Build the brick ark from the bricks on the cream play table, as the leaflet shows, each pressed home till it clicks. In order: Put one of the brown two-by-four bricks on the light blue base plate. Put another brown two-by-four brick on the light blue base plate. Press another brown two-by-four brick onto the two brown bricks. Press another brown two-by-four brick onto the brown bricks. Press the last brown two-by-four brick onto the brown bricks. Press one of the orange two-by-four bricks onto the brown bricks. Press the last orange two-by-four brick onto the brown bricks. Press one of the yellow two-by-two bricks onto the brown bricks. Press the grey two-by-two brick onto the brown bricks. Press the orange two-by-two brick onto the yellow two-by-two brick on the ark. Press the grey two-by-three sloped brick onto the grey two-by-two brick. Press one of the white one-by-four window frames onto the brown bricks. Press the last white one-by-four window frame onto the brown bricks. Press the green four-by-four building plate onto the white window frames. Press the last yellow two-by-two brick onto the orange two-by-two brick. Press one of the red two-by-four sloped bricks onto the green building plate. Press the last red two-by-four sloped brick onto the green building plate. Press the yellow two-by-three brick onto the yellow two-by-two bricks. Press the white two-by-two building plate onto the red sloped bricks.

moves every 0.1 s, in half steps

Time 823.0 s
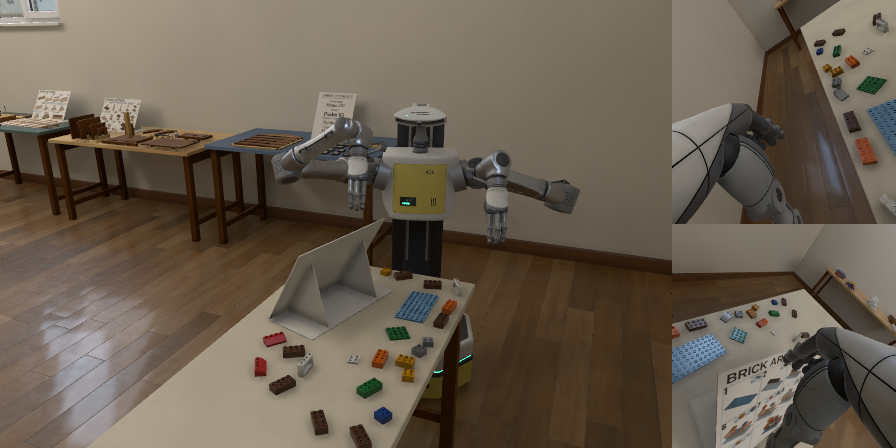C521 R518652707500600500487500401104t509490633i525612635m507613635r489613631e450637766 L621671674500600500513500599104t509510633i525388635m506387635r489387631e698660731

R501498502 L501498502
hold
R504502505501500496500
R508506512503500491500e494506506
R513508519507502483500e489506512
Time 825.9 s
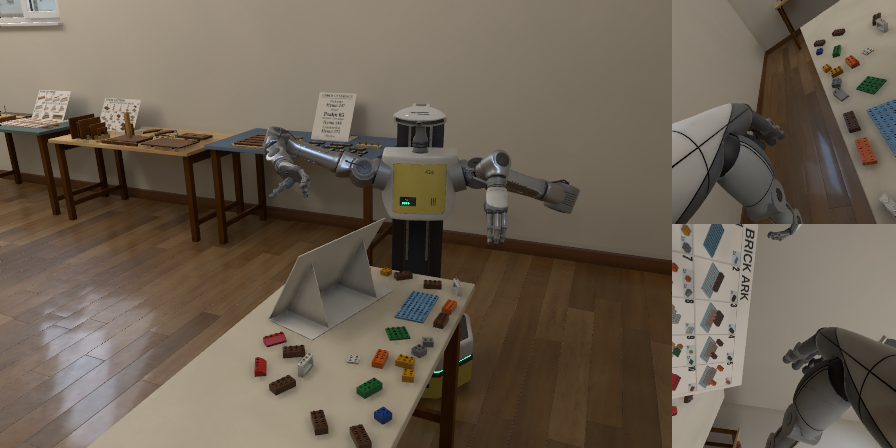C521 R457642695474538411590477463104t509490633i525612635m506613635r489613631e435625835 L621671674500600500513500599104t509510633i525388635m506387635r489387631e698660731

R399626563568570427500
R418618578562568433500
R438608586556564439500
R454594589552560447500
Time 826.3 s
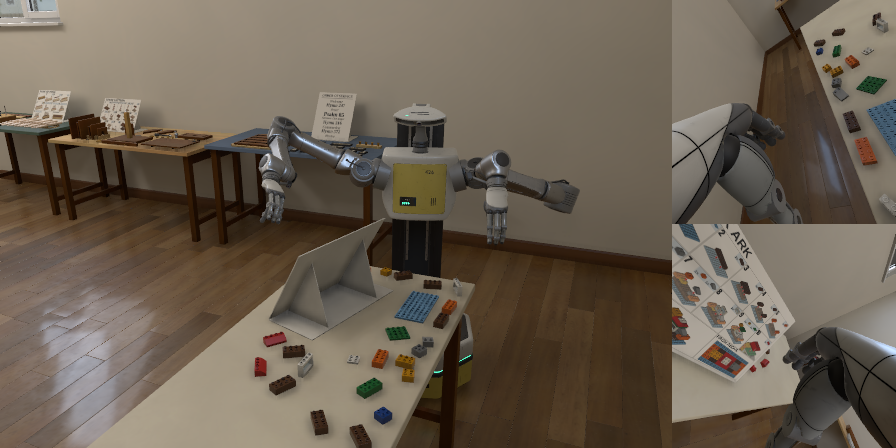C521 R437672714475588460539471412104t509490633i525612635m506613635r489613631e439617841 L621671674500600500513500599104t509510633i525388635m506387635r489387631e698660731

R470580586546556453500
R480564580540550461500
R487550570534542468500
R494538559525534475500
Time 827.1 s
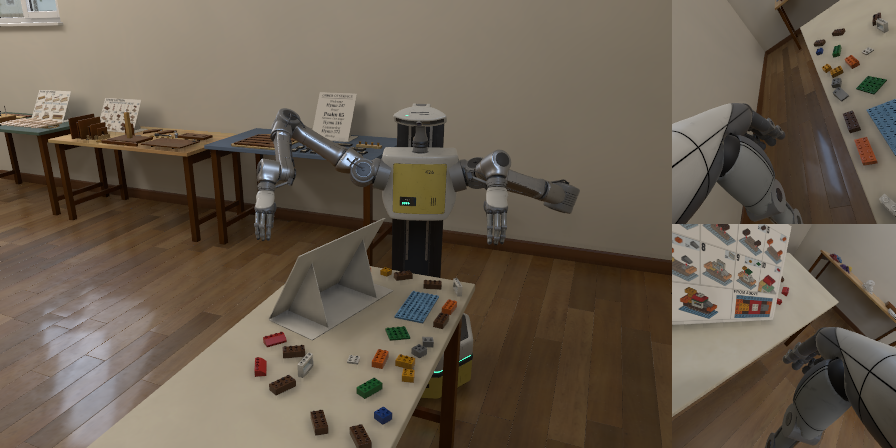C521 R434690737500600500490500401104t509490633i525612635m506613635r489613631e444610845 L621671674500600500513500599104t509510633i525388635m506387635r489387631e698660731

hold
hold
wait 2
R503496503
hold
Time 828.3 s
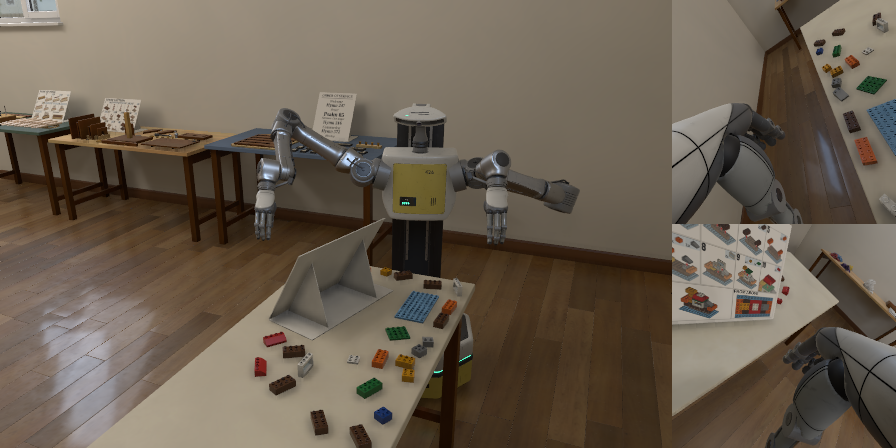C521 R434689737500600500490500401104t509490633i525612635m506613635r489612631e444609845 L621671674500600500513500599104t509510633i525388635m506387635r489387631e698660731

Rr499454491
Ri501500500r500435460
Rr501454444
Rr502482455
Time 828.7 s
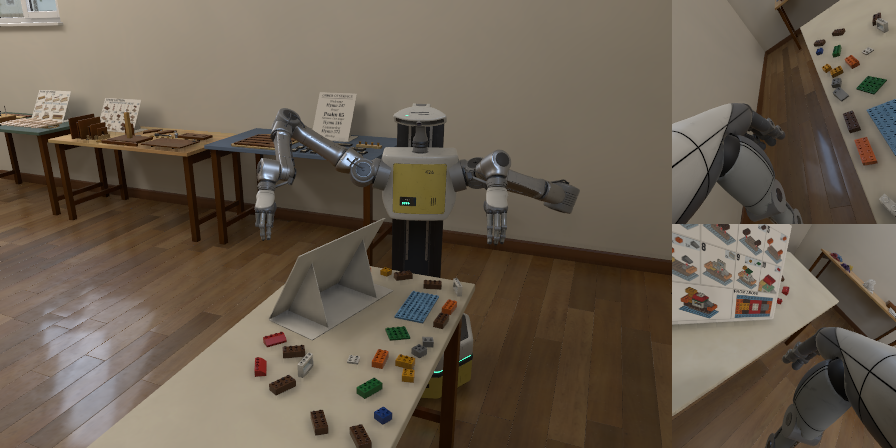C521 R434689737500600500490500401104t509490633i526612635m506613635r488543583e444609845 L621671674500600500513500599104t509510633i525388635m506387635r489387631e698660731

hold
Rr500500494
R503500501t500503501i500498501m500499500r500500498 L503498503
R515512493t501506501i500495501m500495500 L516494516500502500500
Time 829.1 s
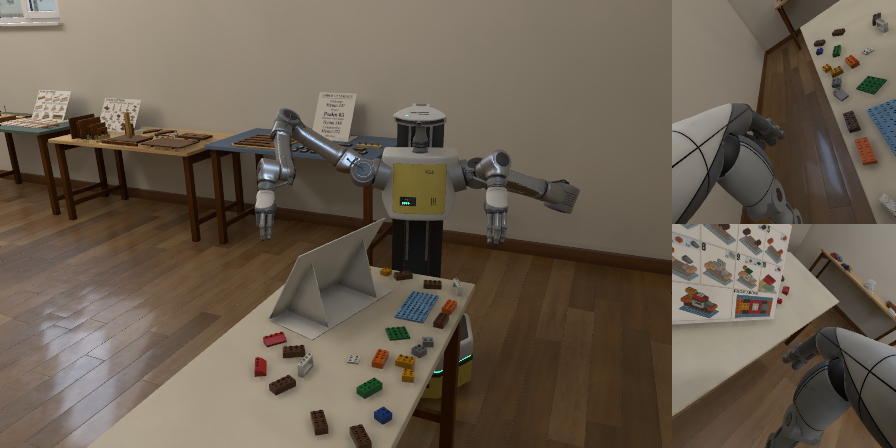C521 R434690736500600500490500401104t509491634i526611635m506612635r489543571e444609845 L621671674500600500514500599104t509510633i525388635m506387635r489387631e698660731

R530528484499502498500t501509500i500492500m500492500 L532490532500506500500
R550546473t502510500i500492499m500490500 L552484550500510500500
R564560464498502501500t502509500m500490500 L568478564500514500500
R554552467t502510500i500494499m500490500 L576478570500518500500
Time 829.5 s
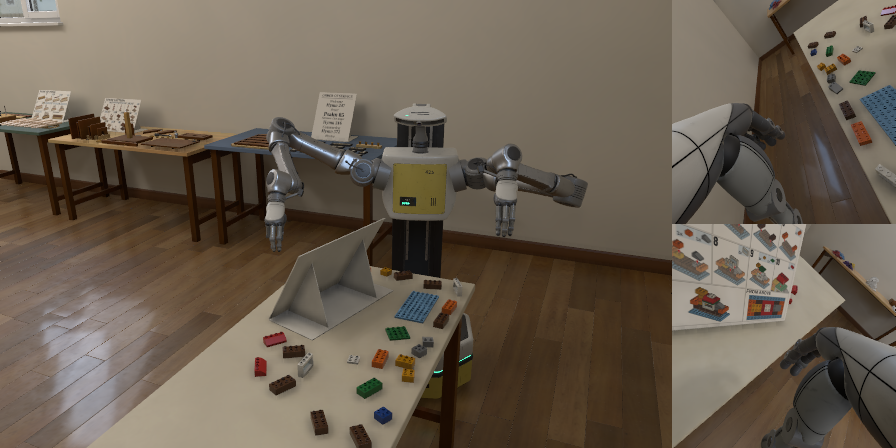C521 R445700730500600500488500401079t511504634i526600635m506599635r489543571e439618839 L632668685500600499522500598104t509510633i525388635m506387635r489387631e709658740

R537534479t502510500i500492500m500490500 L580482568501522502500
R520518491t501509500i500490500m500490500 L583484567503526501500
Rt501503500i500494500m500495500 L583484567502526499500
Rt500503500i500495500m500496500 L574488558502520499500
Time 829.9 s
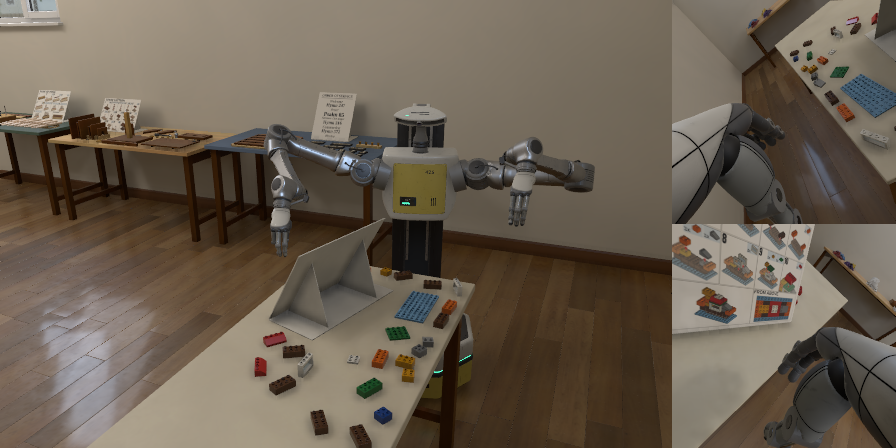C521 R448704728500600500488500401060t512513634i526590635m506589635r489543571e435624836 L649665699500600499539501592104t509510633i525388635m506387635r489387631e726651764

Rt500504500 L559492546503512501500
Rt500499500i500499500m500499500 L552494537503508501500e528444598
Rt500501500i500499500m500499500 L551492538e521468582
Rt500499500i500499500 L554492543500498500500e517536545
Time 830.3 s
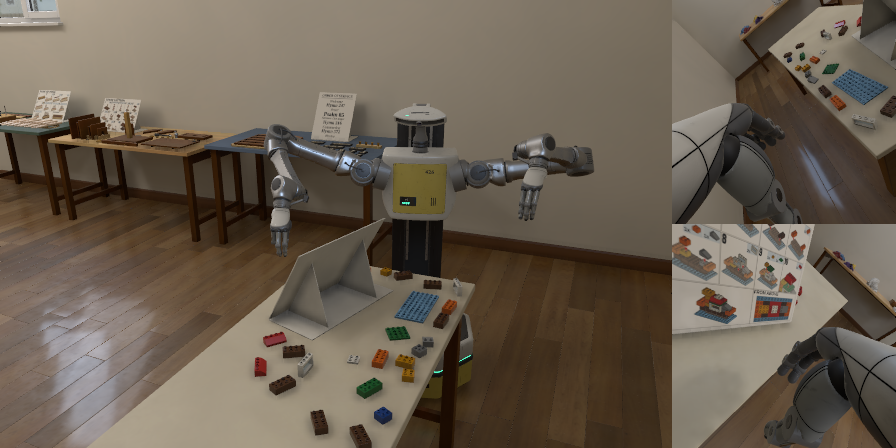C521 R448704728500600500488500401056t513515634i525588635m506587635r489543571e435624836 L660663707500600500543500590104t509510633i525388635m506387635r489387631e733642785

L564496546500492500500e518580530
L573496549502482499500e515586527
R503498501 L577494554502472499500e509578528
L570494553501468497500
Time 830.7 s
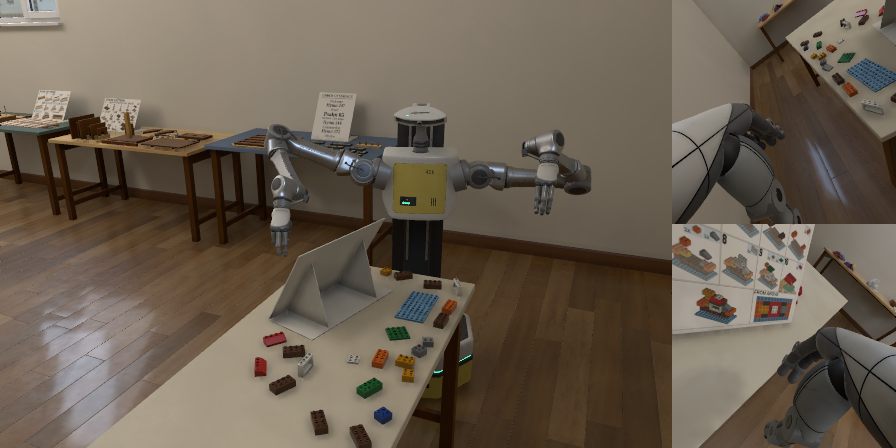C521 R448704728500600500488500401056t513515634i525587635m506587635r489543571e435624836 L675662718498600499529502596104t509510633i525388635m506387635r489387631e736661791

L559496544503470497500
L542496530503476497500
L528498520504482499500e504502518
L515498512502490499500e503492514
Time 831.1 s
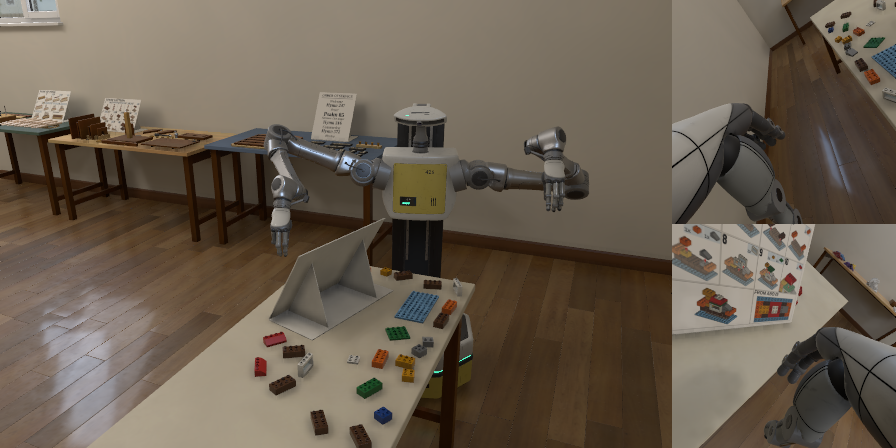C521 R448704728500600500488500401056t513515634i525587635m506587635r489543571e435625836 L683662723499600500514500599104t509510633i525388635m506387635r489387631e737667796

L506498506
hold
hold
hold
hold
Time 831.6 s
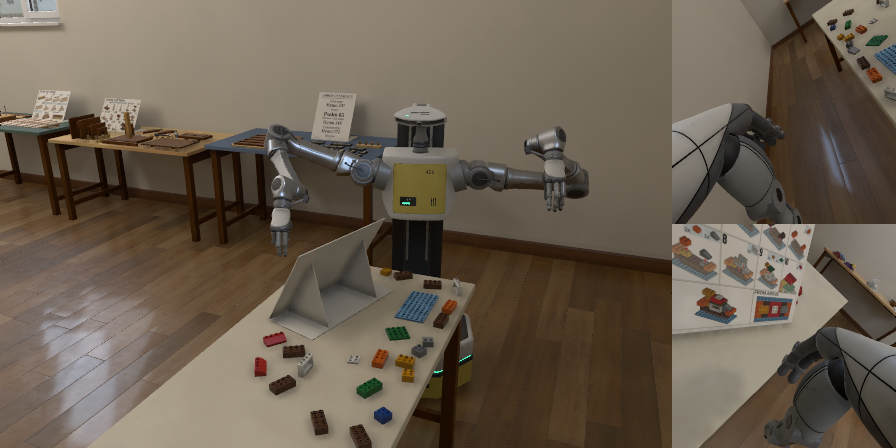C521 R448704728500600500488500401056t513515634i525587635m506587635r489543571e435625836 L684662724500600500514500599104t509510633i525388635m506387635r489387631e737667797

hold
R499500503
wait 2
L501498504
R501496502 L501496504
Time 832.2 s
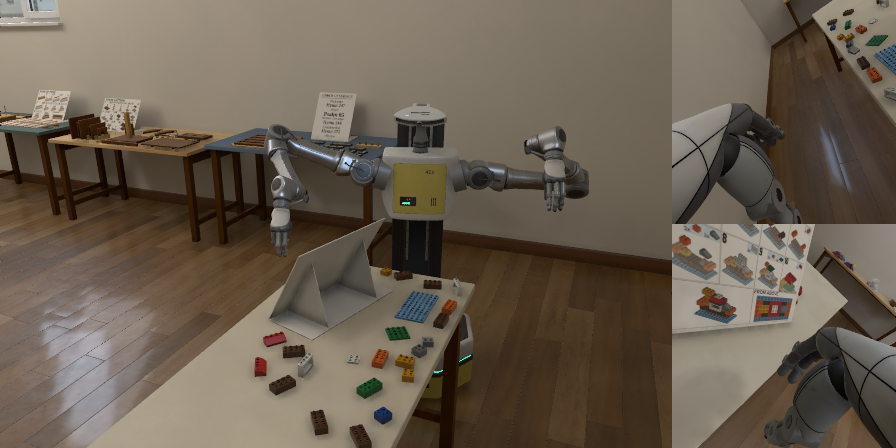C521 R448704728500600500488500401056t513515634i525587635m506587635r489543571e435625836 L684662724500600500514500599104t509510633i525388635m506387635r489387631e737667797

R501490502e499494498 L499490503e500488500
R501484502e499486498 L499484503e500480500
R499478503e497480499 L501478502e500476500
R499470503e497476499 L501472502e499472498
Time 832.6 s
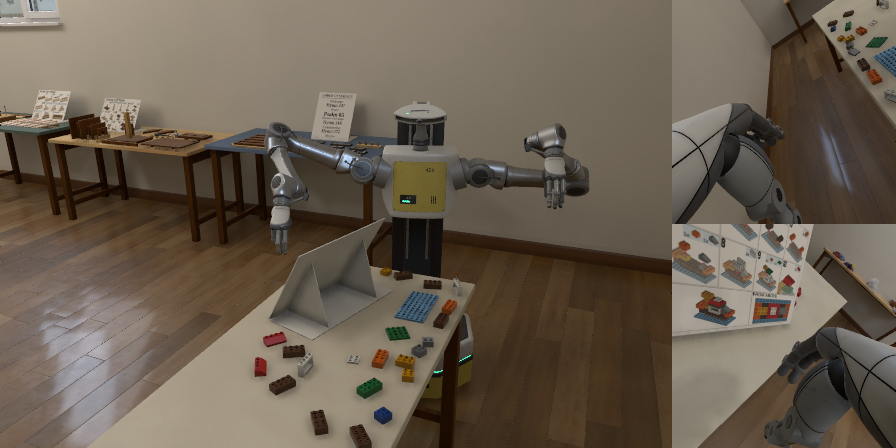C521 R448701728500600500488500401056t513515634i525587635m506587635r489543571e435621836 L684659724500600500514500599104t509510633i525388635m506387635r489387631e737664797

R501462502e497468499 L501464502e499464498
R501460502e499462498 L501458502e500458500
R501452502e499458498 L501452502e499452498
R501448502e500456500 L501448502e499448498
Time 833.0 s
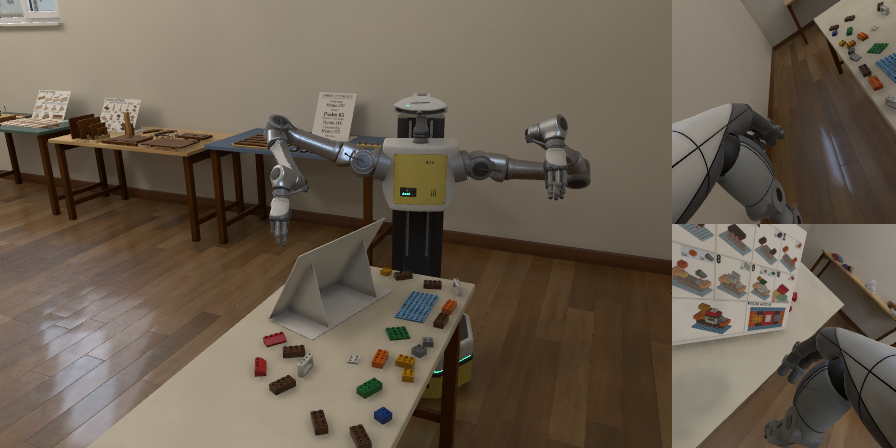C521 R448693728500600500488500401056t513515634i525587635m506587635r489543571e435613836 L684650724500600500514500599104t509510633i525388635m506387635r489387631e737655797

R500442500e502452499 L501444502e501444497
R501452502e500458500 L501452504e499452498
R501456502e500462500 L501458502e499456498
R501462502e497466499 L499462503e499460498
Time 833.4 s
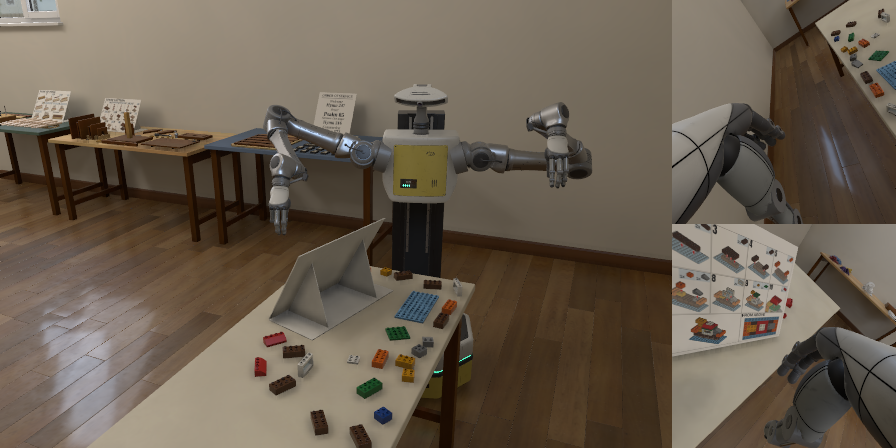C521 R448682728500600500488500401056t513515634i525587635m506587635r489543571e436603836 L684640724500600500514500599104t509510633i525388635m506387635r489387631e737645797

R499460503e497464499 L499460503e499460498
R501456502e499460498 L501456502e499456498
R501458502e499462498 L501458502e500458500
R501462502e497464499 L501460504e500460500
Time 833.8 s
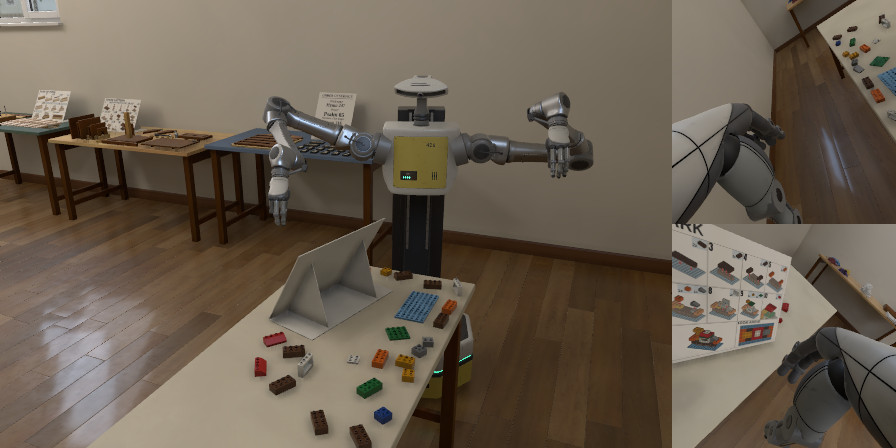C521 R448673728500600500488500401056t513515634i525587635m506587635r489543571e436595836 L684631724500600500514500599104t509510633i525388635m506387635r489387631e737636797

R501458502e497462499 L501458504e500458500
R501456502e497460499 L501458502e500456500
R501454502e499458498 L501456502e499454498
R499458504e499460498 L501456502e499456498
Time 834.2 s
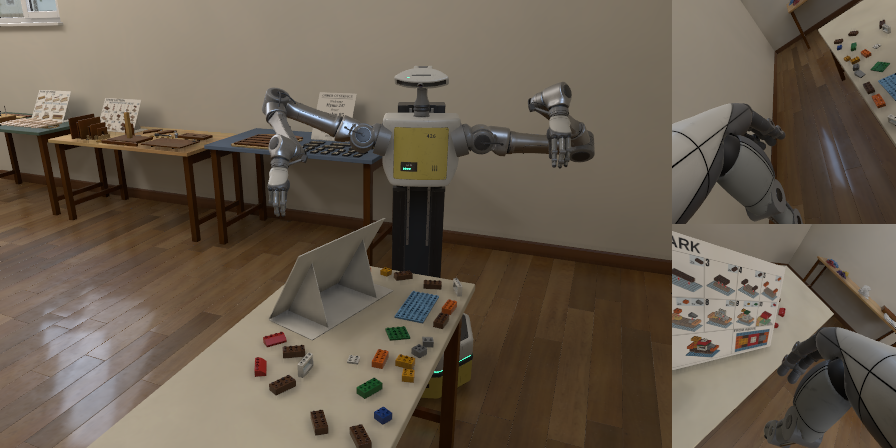C521 R448664728500600500488500401056t513515634i525587635m506587635r489543571e435586836 L684622724500600500514500599104t509510633i525388635m506387635r489387631e737627797

R499454503e500460500 L501454502e499454498
R501458502e499464498 L499460503e500458500
R501462502e497464499 L499460504e500460500
R501456502e497460499 L501456504e499456498
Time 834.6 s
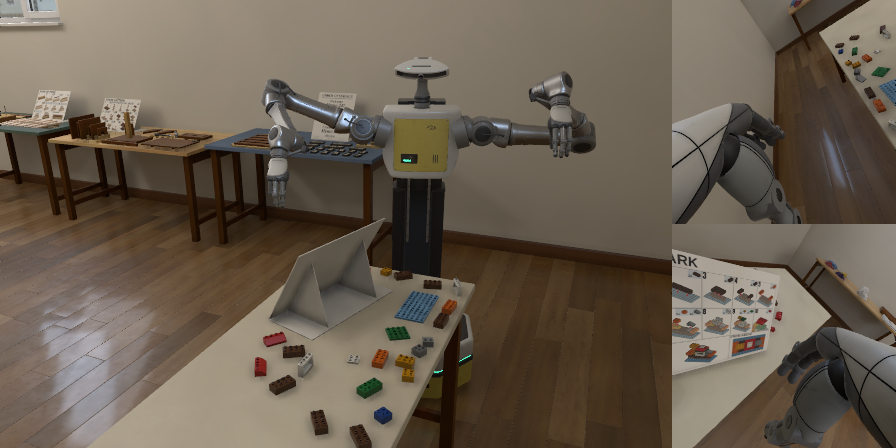C521 R448656728500600500488500401056t513515634i525587635m506587635r489543571e436577836 L683613724500600500514500599104t509510633i525388635m506387635r489387631e737619797

R501454502e497458499 L501456502e499454498
R501454502e499458498 L501454502e499452498
R501458502e499462498 L501456502e499456498
R501458502e498464501 L501458502e499458498
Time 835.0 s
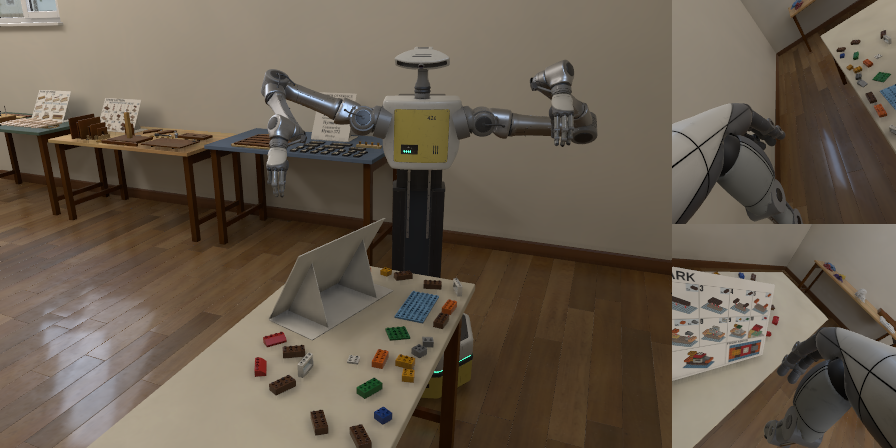C521 R448647728500600500488500401056t513515634i525587635m506587635r489543571e436568836 L684604724500600500514500599104t509510633i525388635m506387635r489387631e737609797

R501460502e497464499 L501460502e500460500
R501456504e497460499 L501458504e500456500
R499454504e499458498 L501456504e500454500
R501454502e499458498 L499456504e499454498
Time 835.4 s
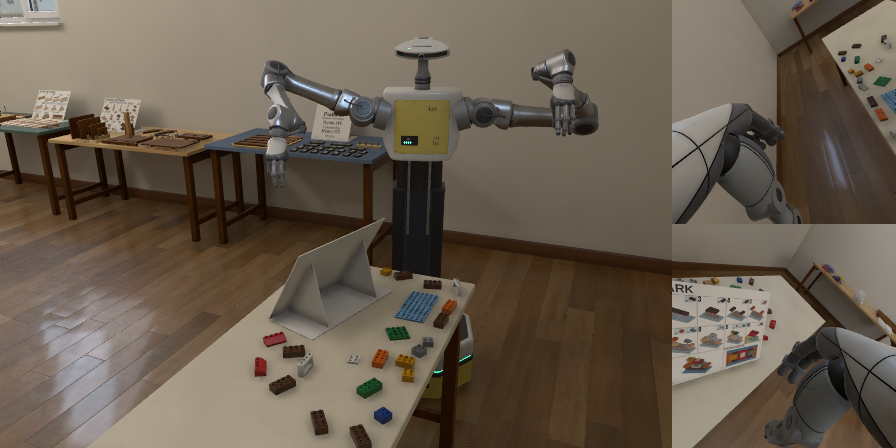C521 R448637728500600500488500401056t513515634i525587635m506587635r489543571e436558836 L684595724500600500514500599104t509510633i525388635m506387635r489387631e737600797

R501458502e499462498 L499456503e499456498
R501460502e497466499 L501460502e499458498
R499458503e498464501 L501458502e500456500
R501458502e497462499 L501458502e500456500
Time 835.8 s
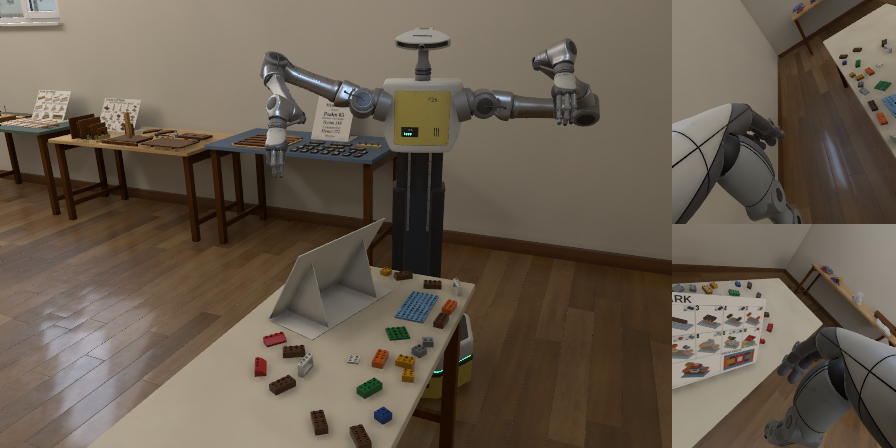C521 R448629728500600500488500401056t513515634i525587635m506587635r489543571e436550836 L684586724500600500514500599104t509510633i525388635m506387635r489387631e737591797

R501458504e499460498 L501458504e499456498
R501458504e499462498 L501460504e499460498
R501456502e497464499 L501458504e499458498
R501456502e497462499 L501456502e499454498
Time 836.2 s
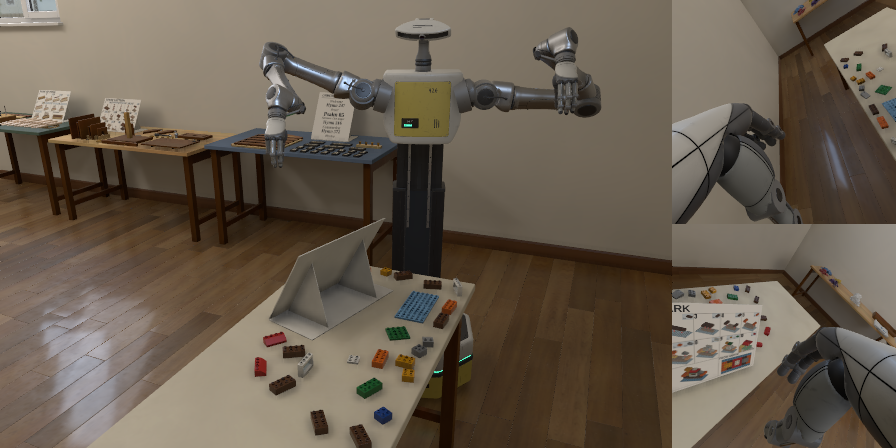C521 R448620728500600500488500401056t513515634i525587635m506587635r489543571e436541836 L684578724500600500514500599104t509510633i525388635m506387635r489387631e737583797

R499456503e499460498 L499456503e499454498
R499460503e499462498 L499460503e499458498
R501464502e497466497 L501464504e500462500
R501472504e494472496 L501472504e501470502
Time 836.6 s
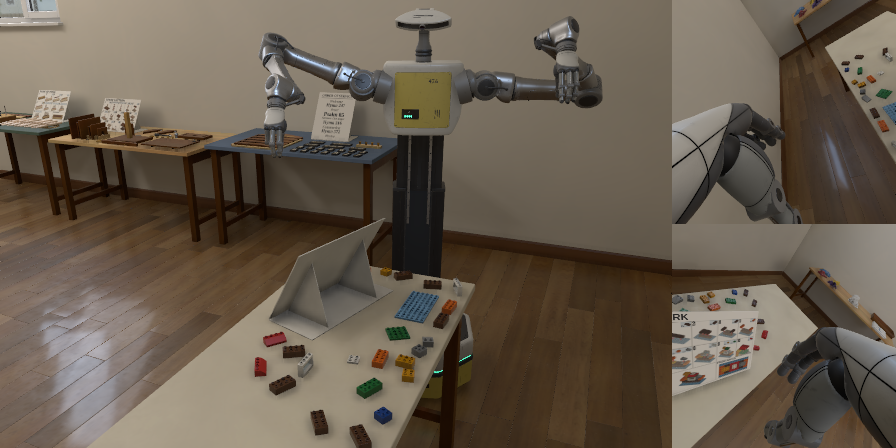C521 R448612728500600500488500401056t513515634i525587635m506587635r489543571e436532836 L684569724500600500513500599104t509510633i525388635m506387635r489387631e737574797

R501478504e497480497 L501480502
R501486502e497490499 L501486502
hold
hold
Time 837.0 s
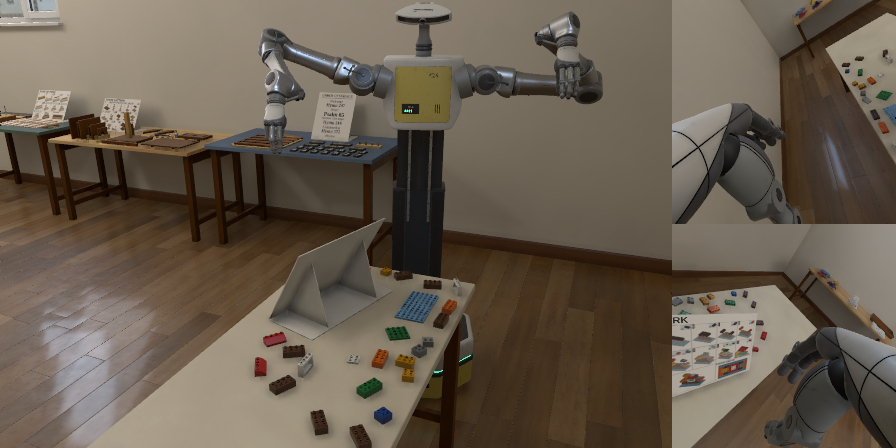C521 R448609728500600500488500401056t513515634i525587635m506587635r489543571e435529836 L684566724500600500514500599104t509510633i525388635m506387635r489387631e737571797

hold
B500501499
B502505497
B505511493
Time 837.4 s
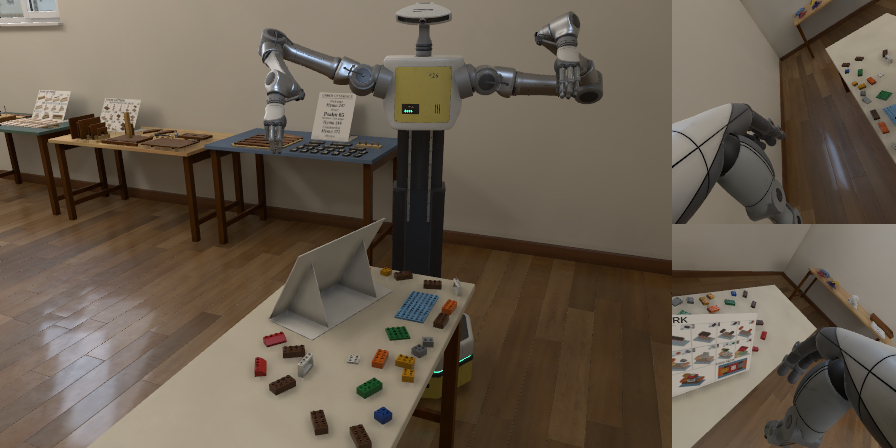C521 R448609728500600500488500401056t513515634i525587635m506587635r489543571e436529836 L683566723500600500514500599104t509510633i525388635m506387635r489387631e738571796

L504500501 B508518489
B510524486
B512529482
L507500502500500500500 B515535478
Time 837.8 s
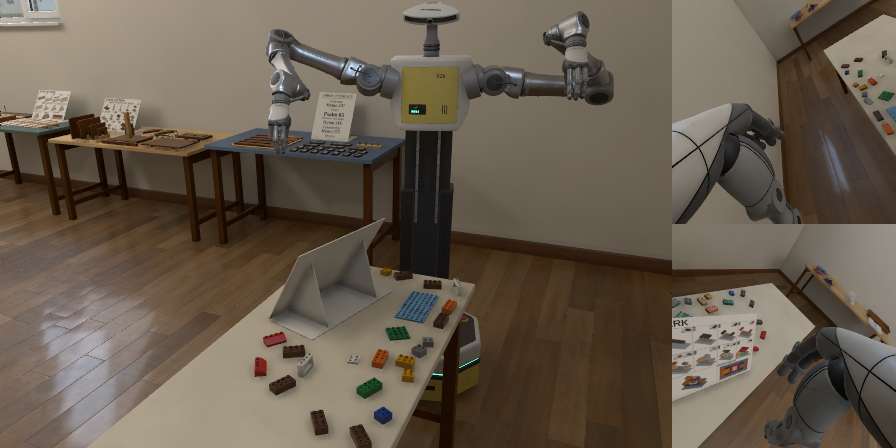C521 R452609728500600500484500401056t513515634i525587635m506587635r489543571e445530837 L688566713500600500518500598104t509510633i525388635m506387635r489387631e745571784

B518541475
B520545472
B522549469
B524554466
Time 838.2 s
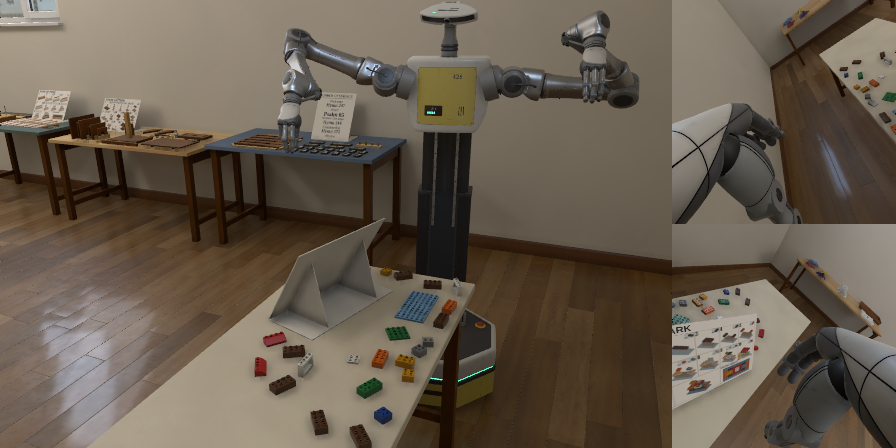C521 R461609729500600500476500403056t513515634i525587635m506587635r489543571e462530837 L694566695500600500526500597104t509510633i525388635m506387635r489387631e757571760

B526558464
L504500501 B527561462
R504496501 B528563461
B530565459
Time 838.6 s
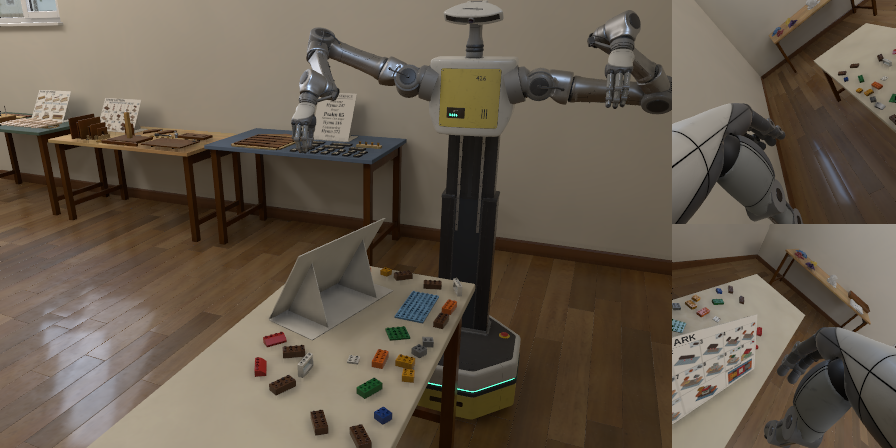C521 R473609728500600500465500406056t513515634i525587635m506587635r489543571e487529836 L702566668500600500537500593104t509510633i525388635m506387635r489387631e771571726

B530566459
B530568458
B530568458
B531567458
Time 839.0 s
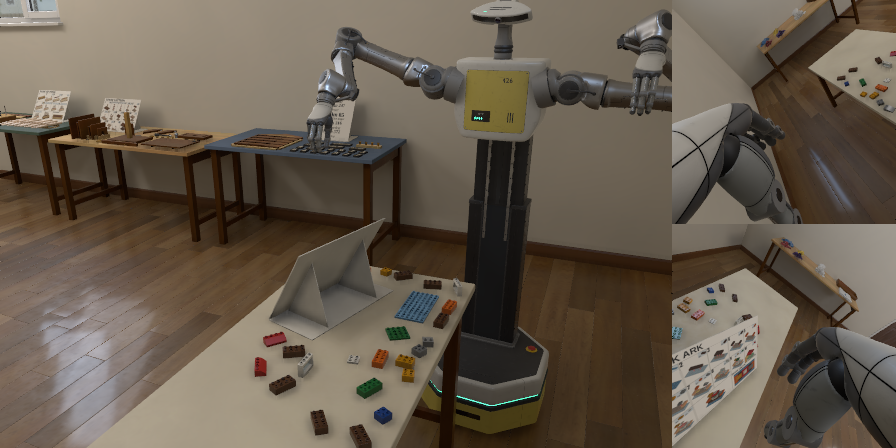C521 R487609725500600500454500411056t513515634i525587635m506587635r489543571e513529831 L706566637500600500548500588104t509510633i525388635m506387635r489387631e782571687

B531566458
B529564460
B528563461
B527561462
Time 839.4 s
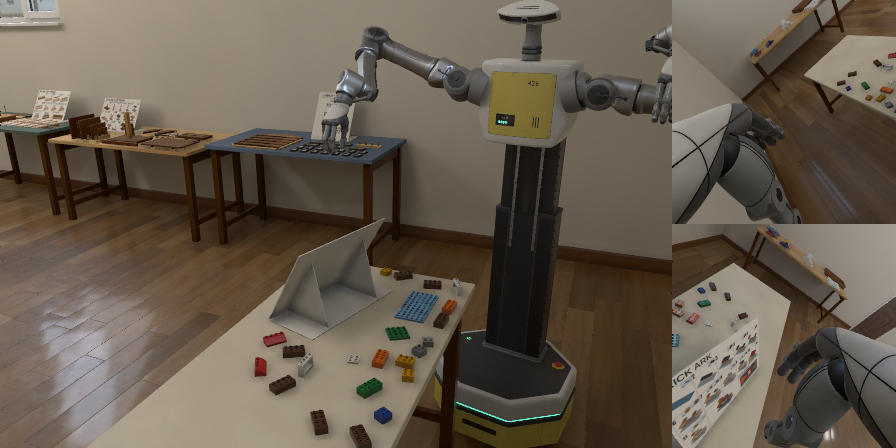C521 R499609721500600500443500418056t513515634i525587635m506587635r489543571e538529823 L706566607500600500558500581104t509510633i525388635m506387635r489387631e788571647

B526557464
B524553467
B522549470
B519545472
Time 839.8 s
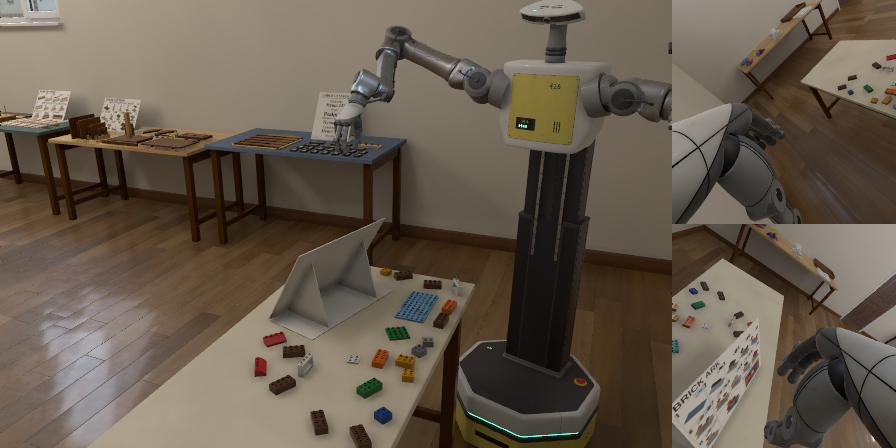C521 R509609716500600500435500424056t513515634i525587635m506587635r489543571e559529814 L704566582500600500566500575104t509510633i525388635m506387635r489387631e789571614

B517539475
B515535478
B513529482
B510523486
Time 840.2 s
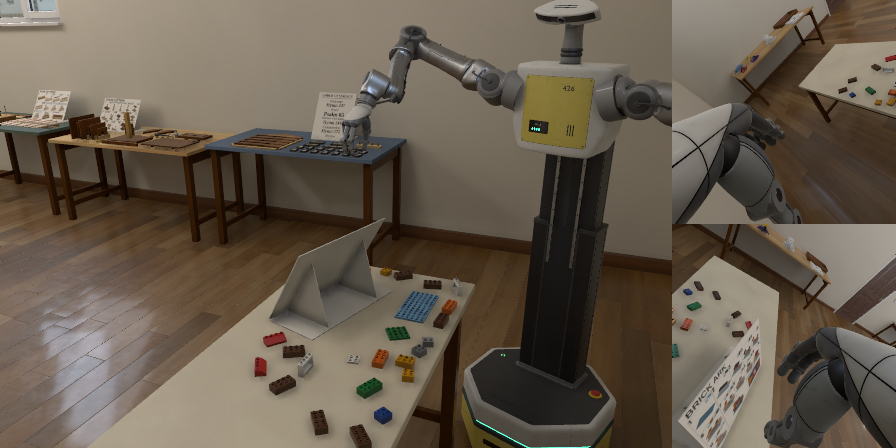C521 R516609713500600500430500428056t513515634i525587635m506587635r489543571e571529807 L701566567500600500571500570104t509510633i525388635m506387635r489387631e787571593

B507517490
B504510494
L501496508 B502504497
B503503498
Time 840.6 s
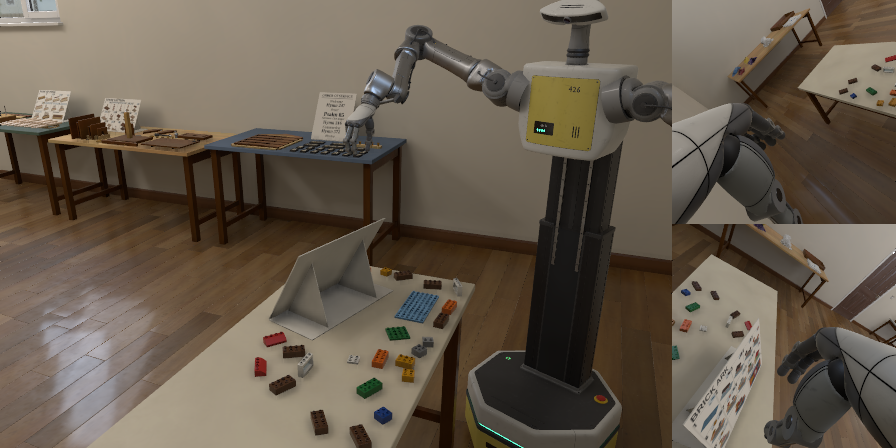C521 R518608711500600500429500430056t513515634i525587635m506587635r489543571e575529805 L699566561500600500572500569104t509510633i525388635m506387635r489387631e787571586

B508506496
B514510493
B520515490
B526519487
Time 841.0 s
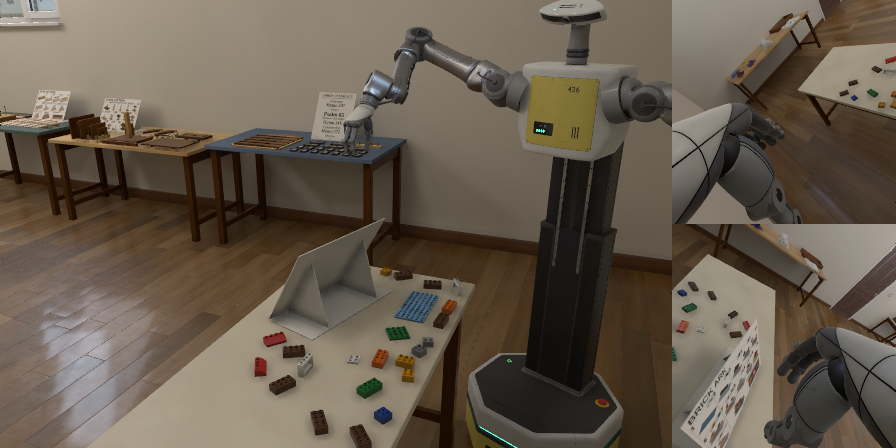C521 R516609710500600499428500431056t513515634i525587635m506587635r489543571e575530800 L695566556500600500574500568104t509510633i525388635m506387635r489387631e783571577

B531523484
B536526481
B541529479
B546533477
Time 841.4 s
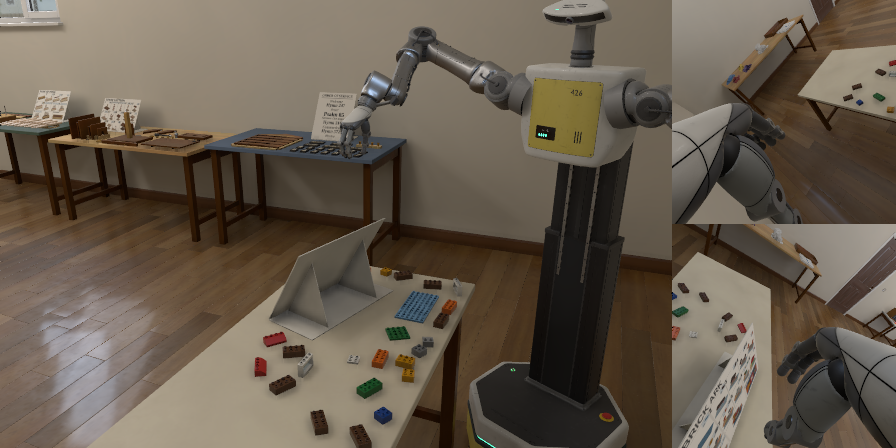C521 R513609700500600500424500435056t513515634i525587635m506587635r489543571e577530788 L683566537500600500577500563104t509510633i525388635m506387635r489387631e772571554

B549536475
B552537474
B555539472
B558541471
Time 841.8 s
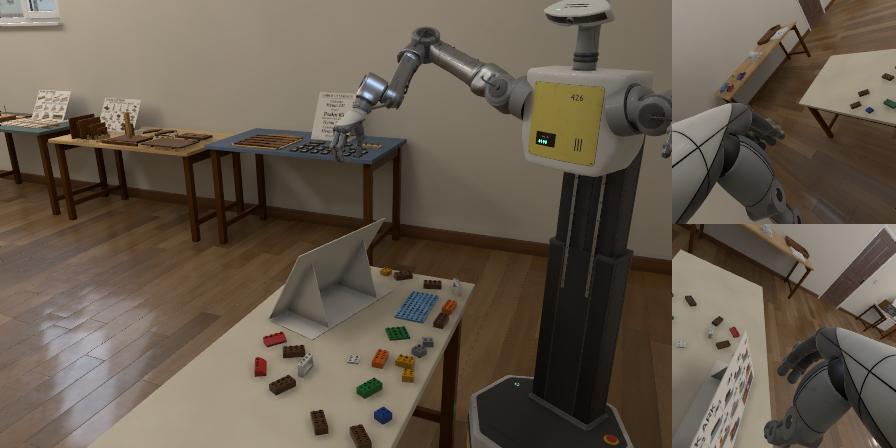C521 R507609688500600500419500441056t513515634i525587635m506587635r489543571e578530770 L664566512500600500582500557104t509510633i525388635m506387635r489387631e754571522

B559542470
B560543470
B559542470
B559542470
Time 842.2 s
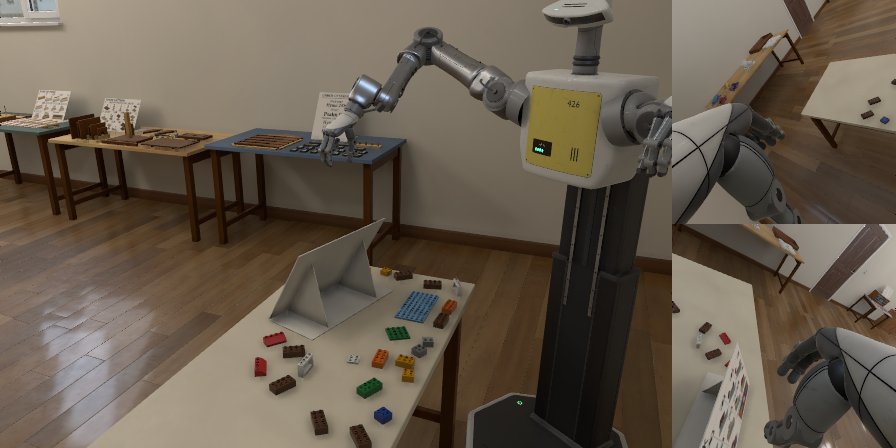C521 R499609674500600500414500449056t513515634i525587635m506587635r489543571e577529750 L639566484500600500587500550104t509510633i525388635m506387635r489387631e730571487

B558542470
B557541471
B555539473
B552537474
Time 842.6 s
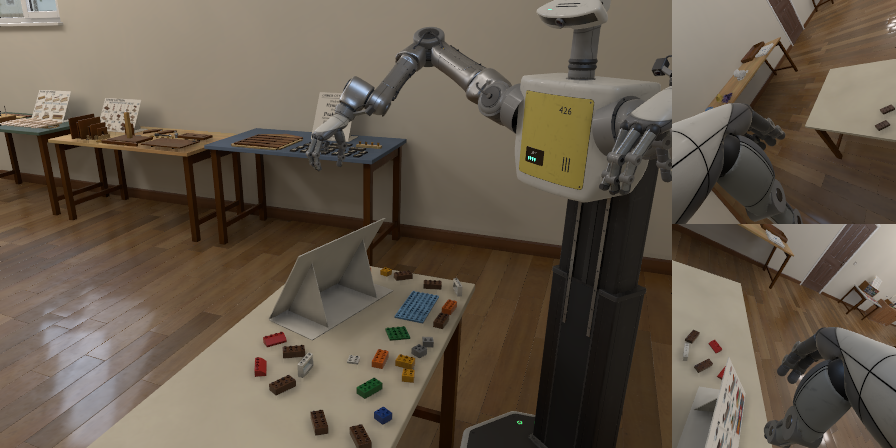C521 R490609661500600500410500456056t513515634i525587635m506587635r489543571e575529731 L614566460500600500591500542104t509510633i525388635m506387635r489387631e705571455

B548534476
B544531478
B539528480
B534525482
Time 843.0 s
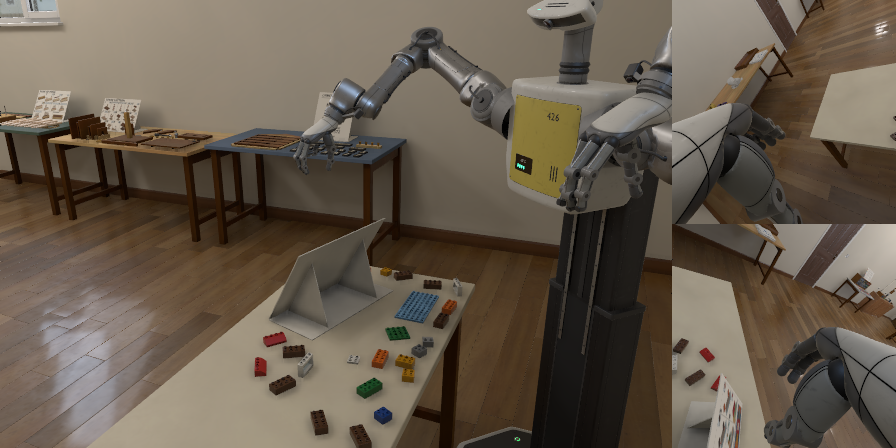C521 R482609652500600500407500462056t513515634i525587635m506587635r489543571e572529716 L592567443500600500593500536104t509510633i525388635m506387635r489387631e683571432

B530522485
B524518488
B518514490
B513509493
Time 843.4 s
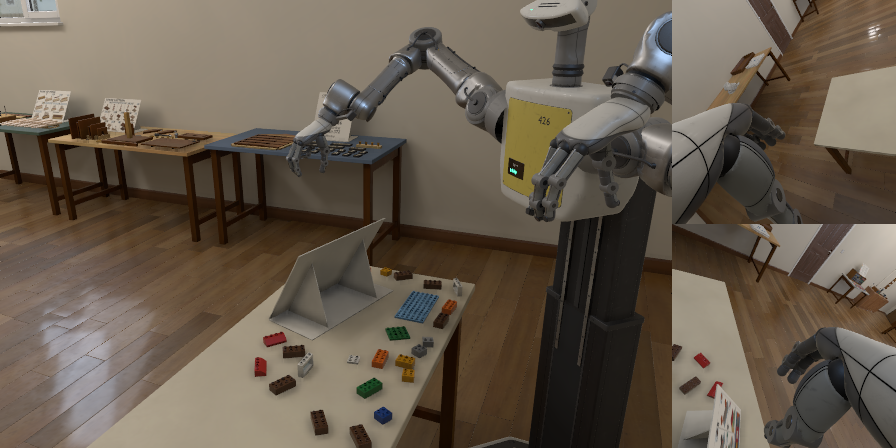C521 R478609647500600500406500466056t513515634i525587635m506587635r489543571e570529707 L580567434500600500595500532104t509510633i525388635m506387635r489387631e670571420

B507504497
hold
hold
hold
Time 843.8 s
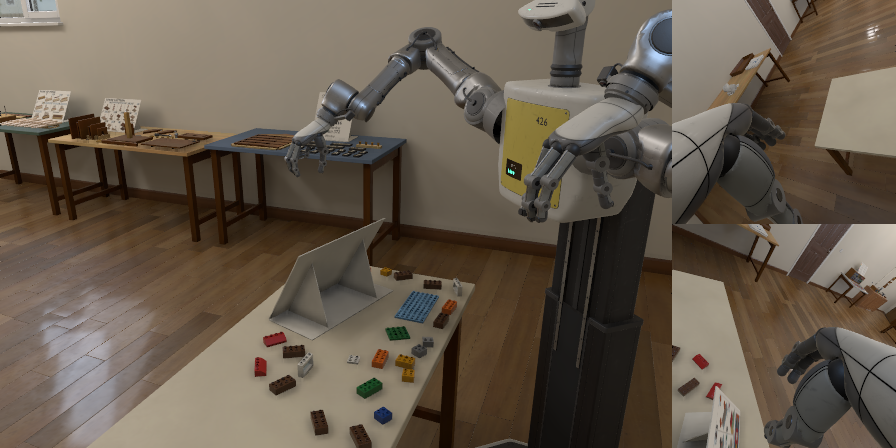C521 R477609647500600500406500466056t513515634i525587635m506587635r489543571e569529706 L578566434500600500595500532104t509510633i525388635m506387635r489387631e667572418

hold
hold
R505514477
R511530458
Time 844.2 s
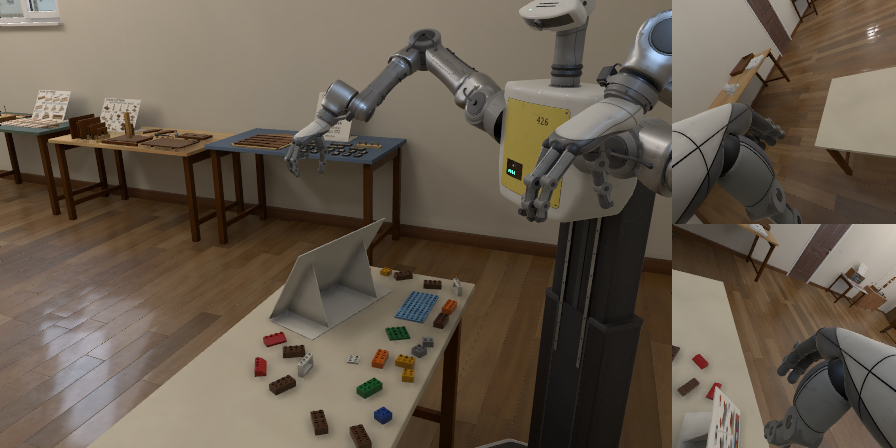C521 R477610645500600500406500466056t513515634i525587635m506587635r489543571e568531706 L578566433500600500595500532104t509510633i525388635m506387635r489387631e667571418

R518546439
R519556424
R520564415
R520564413
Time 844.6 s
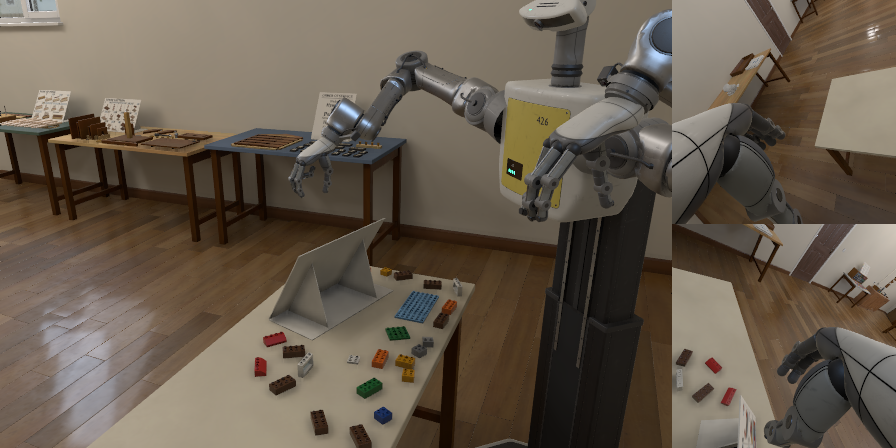C521 R481622630500600500406500467056t513515634i525587635m506587635r489543571e558549707 L578566434500600500595500532104t509510633i525388635m506387635r489387631e667571418

R522564413
R523562412
R522562415500502500500
R520562415
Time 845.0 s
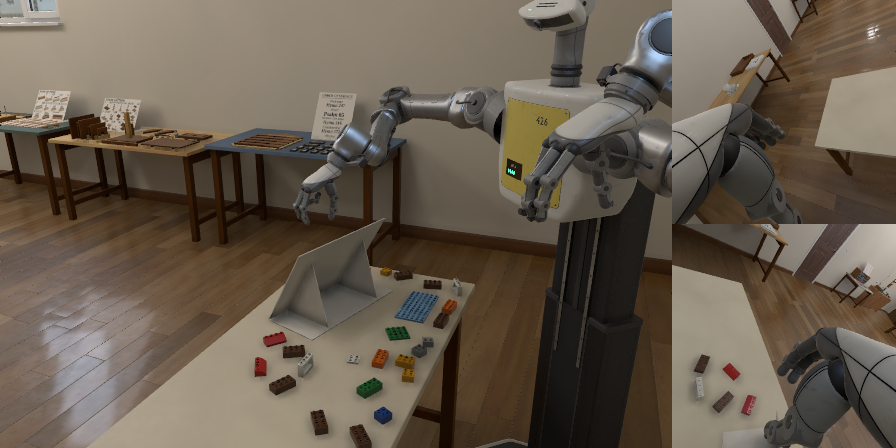C521 R485635611500600500405500467056t513515634i525587635m506587635r489543571e546575701 L578566434500600500595500532104t509510633i525388635m506387635r489387631e667571418

R520564415e453606442
R522564415e457598434
R522564413e464596430
R522562413e471592425
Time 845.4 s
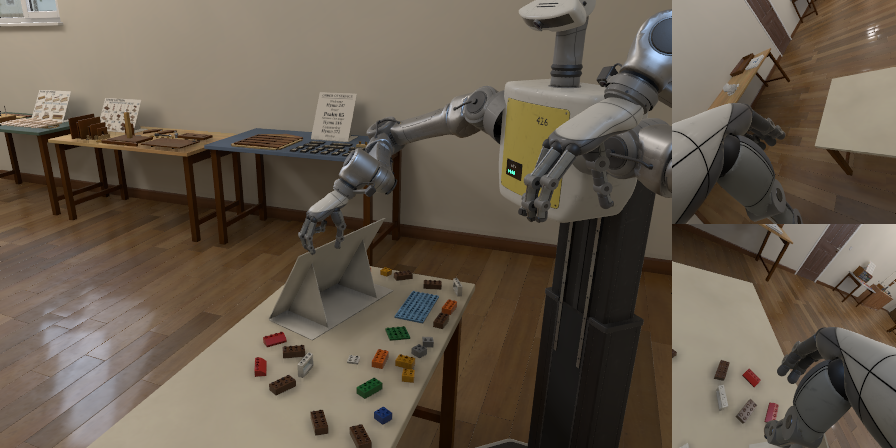C521 R489649593500600500405500468056t513515634i525587635m506587635r489543571e537596688 L578566433500600500595500532104t509510633i525388635m506387635r489387631e667571418

R520562415e476586422
R521564417e482580420
R521564417e487574418
R520562415e491568417
